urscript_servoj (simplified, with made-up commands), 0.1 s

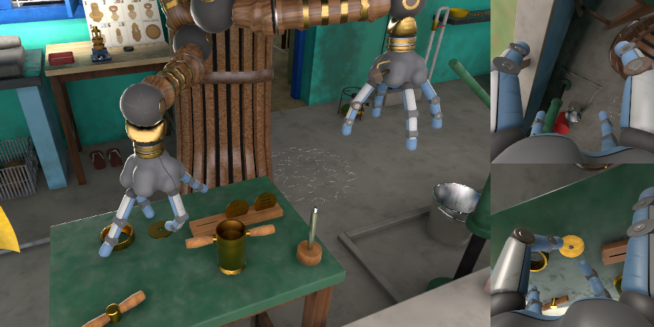R joints -71 25 80 92 -24 -95 -59, 597 -135 30, 0 0 -100, 67 74 0, 49, tips 0 -36 173, 139 0 163, 0 32 168, -140 0 163. L joints -51 53 113 130 -41 -94 7, 446 420 184, 13 6 -99, 1 -100 -6, 195, tips 0 110 179, 110 0 179, 0 -110 179, -110 0 179. Torso joints 497. Base. Camera 1266 27 609, -84 4 -54, 4 100 1
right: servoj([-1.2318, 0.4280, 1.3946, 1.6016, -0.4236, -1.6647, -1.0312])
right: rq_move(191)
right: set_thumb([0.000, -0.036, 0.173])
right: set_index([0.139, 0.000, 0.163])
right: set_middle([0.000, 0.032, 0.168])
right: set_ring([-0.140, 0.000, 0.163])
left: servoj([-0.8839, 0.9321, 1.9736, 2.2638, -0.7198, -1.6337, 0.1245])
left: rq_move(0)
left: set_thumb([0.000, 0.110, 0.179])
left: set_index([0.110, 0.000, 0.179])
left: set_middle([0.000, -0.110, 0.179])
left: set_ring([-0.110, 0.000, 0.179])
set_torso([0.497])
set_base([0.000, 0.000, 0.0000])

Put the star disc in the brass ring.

right: servoj([-1.2265, 0.4173, 1.3958, 1.5686, -0.4113, -1.6302, -1.0232])
right: rq_move(177)
right: set_thumb([0.000, -0.041, 0.174])
right: set_index([0.145, 0.000, 0.157])
right: set_middle([0.000, 0.037, 0.170])
right: set_ring([-0.146, 0.000, 0.158])
